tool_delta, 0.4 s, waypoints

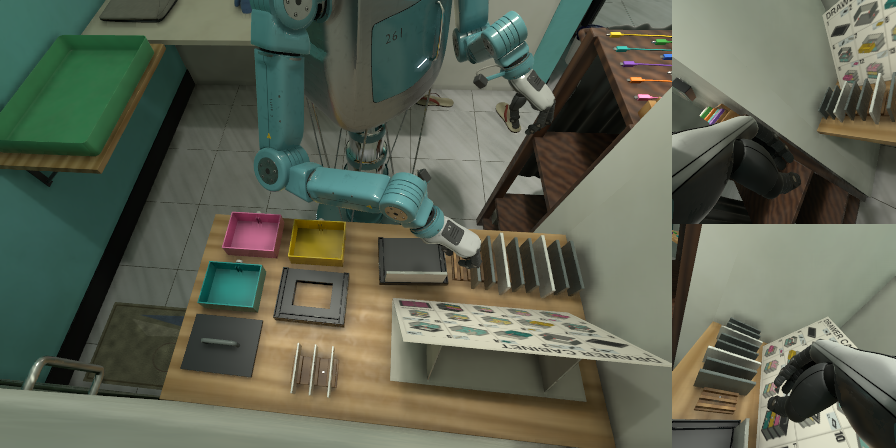R 215 694 298, 17 98 4, 85 -13 -52, 16, tips 15 31 124, 21 62 125, 4 62 126. L 414 650 610, 10 99 -2, -80 9 59, 16, tips 15 -31 124, 21 -62 125, 4 -62 125. Base. Camera 878, -5 88 48, 100 6 0

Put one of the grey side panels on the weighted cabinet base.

R566537588472500450501t500499500i500500500m500500500 L500500500500500500501t500500500i500500499m500500500 B500500500
